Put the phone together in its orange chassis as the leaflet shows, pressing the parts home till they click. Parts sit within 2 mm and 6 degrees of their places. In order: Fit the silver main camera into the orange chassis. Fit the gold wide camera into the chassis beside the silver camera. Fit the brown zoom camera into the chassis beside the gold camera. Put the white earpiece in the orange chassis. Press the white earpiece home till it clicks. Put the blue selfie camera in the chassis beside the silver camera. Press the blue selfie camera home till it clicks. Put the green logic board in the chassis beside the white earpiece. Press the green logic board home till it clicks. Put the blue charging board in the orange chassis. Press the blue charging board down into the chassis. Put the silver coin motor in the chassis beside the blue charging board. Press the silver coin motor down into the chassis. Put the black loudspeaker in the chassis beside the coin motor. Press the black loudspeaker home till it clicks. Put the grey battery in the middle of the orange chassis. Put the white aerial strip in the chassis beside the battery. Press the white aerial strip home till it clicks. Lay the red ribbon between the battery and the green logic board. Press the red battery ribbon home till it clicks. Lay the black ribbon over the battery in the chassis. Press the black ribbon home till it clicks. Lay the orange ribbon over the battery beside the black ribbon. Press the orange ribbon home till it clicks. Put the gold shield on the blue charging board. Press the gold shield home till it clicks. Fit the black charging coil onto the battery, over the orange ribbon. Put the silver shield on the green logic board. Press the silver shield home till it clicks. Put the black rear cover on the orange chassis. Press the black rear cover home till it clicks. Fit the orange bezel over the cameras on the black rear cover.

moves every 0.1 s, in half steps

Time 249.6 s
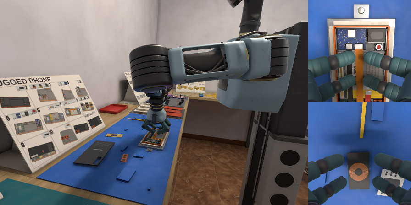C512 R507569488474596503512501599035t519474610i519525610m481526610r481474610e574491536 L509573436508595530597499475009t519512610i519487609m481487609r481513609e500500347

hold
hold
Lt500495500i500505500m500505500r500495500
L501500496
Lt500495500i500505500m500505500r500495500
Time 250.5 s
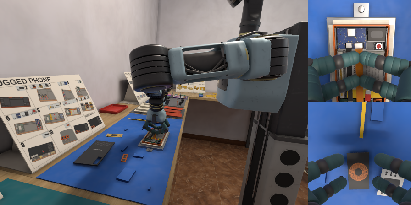C512 R507569488474596503512500599035t519474610i519525610m481526610r481474610e574491536 L509573436508595529597499475000t519505608i519494608m481494608r481506608e500500347

Lt500487489i500519482m500518483r500482483
L502508498
L500514498t500489490
L500516498
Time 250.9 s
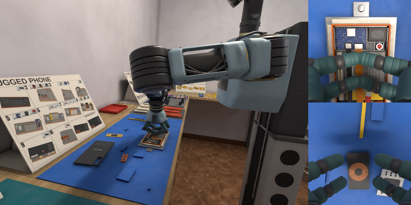C512 R507569488474596503512500599035t519474610i519525610m481526610r481474610e574491536 L509575436508595529597499475000t519504608i519495608m481495607r481505607e500501347

L500512498
Li500517484r500484485
Lm500516485
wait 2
L503502496
L501498496
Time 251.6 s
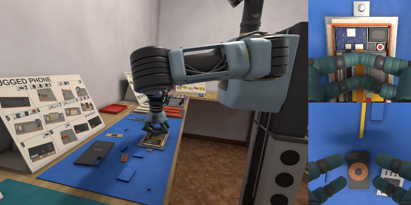C512 R507569488474596503512501599035t519474610i519525610m481526610r481474610e574491536 L509575436508595529597500475000t519504607i519495608m481495607r481505607e500501348

L501492496
L498486498502496500500t500489491m500516486
L488476500502482500500t500496495i500510490m500509491r500491491
L469468500500462500500t500508500i500496498m500495499r500505499
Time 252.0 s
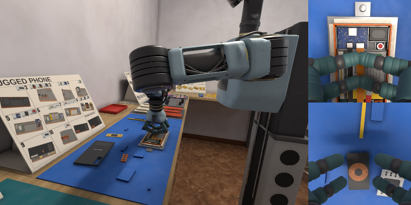C512 R507569488474596503512500599035t519474610i519525610m481526610r481474610e574491536 L508573436507595530598500478000t519504608i519495608m481495607r481505607e500500347

L443466501500436500500t500514501i500485501m500484501r500516502
L418468501498416500500t500513502i500483502m500484502r500517502
L400474501498400500500t500512501m500487502
L388478501498390500500t500506501
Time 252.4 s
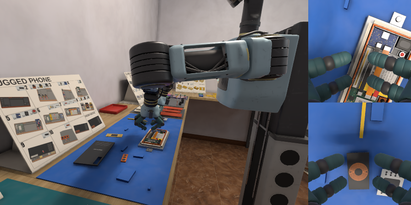C512 R507569488474596503512500599035t519474610i519525610m481526610r481474610e574491536 L497568436496596529599499517022t519519609i519481609m481481609r481520609e500498346

L382484500500384500500
L380490501500382502500e496494540
L378498499500382502500
L380502499498382502500
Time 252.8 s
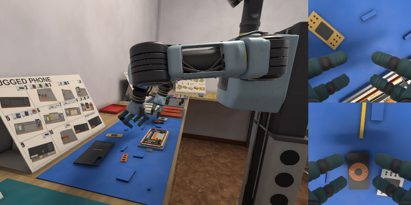C512 R507569488474596503512500599035t519474610i519525610m481526610r481474610e574491536 L478567436481596521570499571028t519522609i519478609m481478609r481522609e499498351

L386508498498388500500
L398514501500396502500
L414520500500412502500
L433524497500428502500
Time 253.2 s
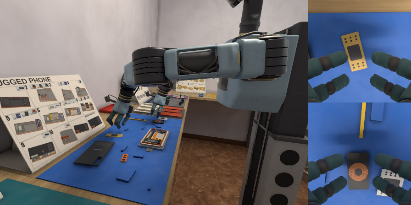C512 R507569488474596503512500599035t519474610i519525610m481526610r481474610e574491536 L461569436474596506520499598028t519522609i519478609m481478609r481522609e500500362

L458518498500452502500
hold
hold
hold
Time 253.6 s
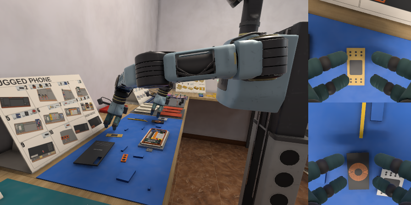C512 R507569488474596503512500599035t519474610i519525610m481526610r481474610e574491536 L455571436473596500499500600028t519522609i519478609m481478609r481522609e501501367

hold
hold
L518490501500518500500t500495500i500505500m500505500r500495500
L538482503500538502500
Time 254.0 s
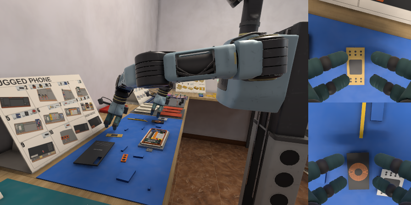C512 R507569488474596503512501599035t519474610i519525610m481526610r481474610e574491536 L456571436473596501503500600024t519520609i519480609m481480609r481521609e501501367

L566474507502564502500t500495500i500505500m500505500r500495500
L590472511502586502500t500495500i500505500m500505500r500495500
L608476513502602500500t500496500i500505500m500505500r500495500
L619482515500610500500t500499499i500502499m500502499r500498499
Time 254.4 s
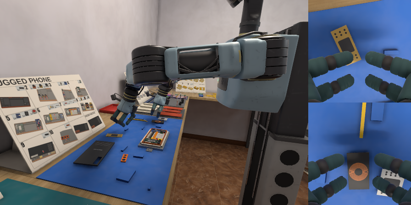C512 R507569488474596503512501599035t519474610i519525610m481526610r481474610e574491536 L470567438474596514546500589012t519514609i519485609m481486609r481515609e499499359

L625490516500616500500t500495496i500508495m500508495r500492495
L629496517502618500500t500498499i500503499m500502499r500498499
L631502517502620500500t500495498i500506497m500506497r500494497
L630508515502618500500t500502503i500498503m500498503r500502503
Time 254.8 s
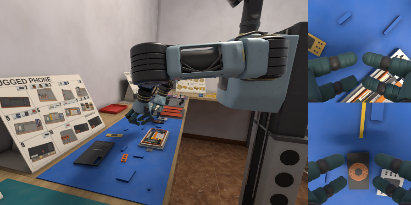C512 R507569488474596503512501599035t519474610i519525610m481526610r481474610e574491536 L489566442486595527589500545004t519510607i519490606m481490606r481510606e499498353

L624516514502612498500t500502502
L613520514502604498500
L596526510502590498500
L576526509502574498500i500499500
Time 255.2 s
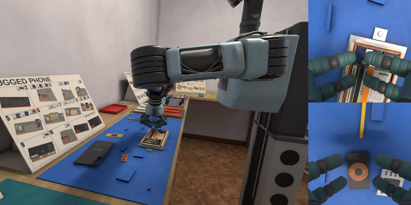C512 R507569488474596503512501599035t519474610i519525610m481526610r481474610e574491536 L506570444502595531600500492009t519513609i519488609m481488609r481513609e499500354

L550520506500548498500
L526512501500526498500
hold
hold
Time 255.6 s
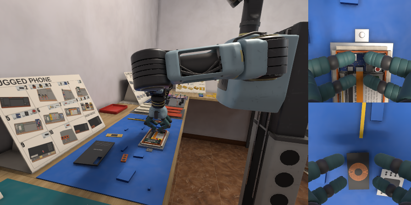C512 R507569488474596503512501599035t519474610i519525610m481526610r481474610e574491536 L511572445508595530597500476010t519513609i519487609m481488609r481513609e500501355

hold
hold
L502506502
L503512507
L503514507
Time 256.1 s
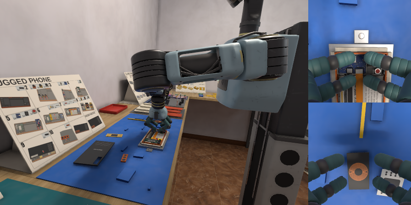C512 R507569488474596503512500599035t519474610i519525610m481526610r481474610e574491536 L511573445508595530597499476010t519513609i519487609m481488609r481513609e500502356

L501512504
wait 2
L502500498
Lt500499499i500502499m500502499r500498499
Lt500496497i500506496m500506496r500494496
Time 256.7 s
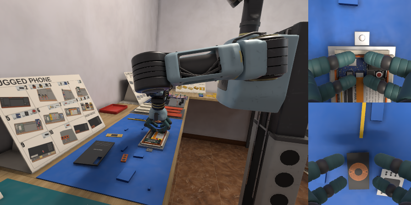C512 R507569488474596503512501599035t519474610i519525610m481526610r481474610e574491536 L511574446508595530597499476009t519513609i519487609m481488609r481513609e500503357

Lt500493495i500511492m500511492r500489492
Lt500492494i500512491m500512491r500488491
Lt500502503i500497503m500498503r500502503
Lt500503504i500495506m500495505
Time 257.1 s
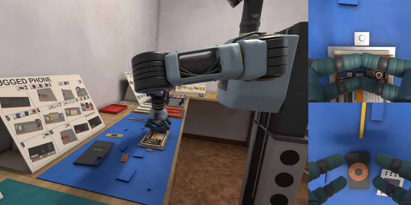C512 R507569488474596503512501599035t519474610i519525610m481526610r481474610e574491536 L511574446508595530597499476000t519507605i519495604m481494605r481506605e500503357

L502498498i500495505
hold
hold
hold
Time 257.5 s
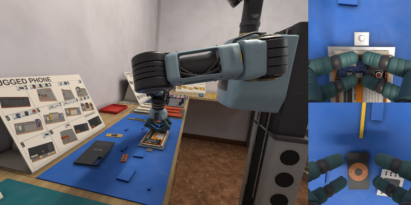C512 R507569488474596503512501599035t519474610i519525610m481526610r481474610e574491536 L511574446508595530597499476004t519510609i519490609m481490609r481510609e500503357

L503500496
L505500497
hold
hold
hold
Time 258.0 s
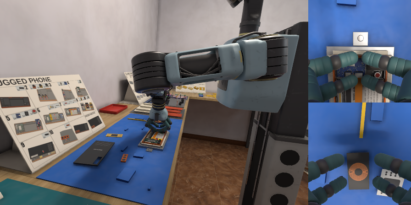C512 R507569488474596503512501599035t519474610i519525610m481526610r481474610e574491536 L512574446508595530597499476004t519510609i519490609m481490609r481510609e500503357

hold
Lt500502500i500498500m500498500r500502500
hold
hold
